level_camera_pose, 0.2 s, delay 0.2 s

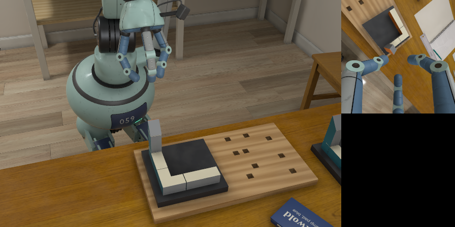R -44 414 641, 13 89 -44, -73 -22 -65, 42, tips 0 -29 147, 25 14 147, -25 15 146. Base. Camera 658, 0 63 78, 100 -1 0
R489603410513589456427478435042t500500500i500500500m500500500 B500500500

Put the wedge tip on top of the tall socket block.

done
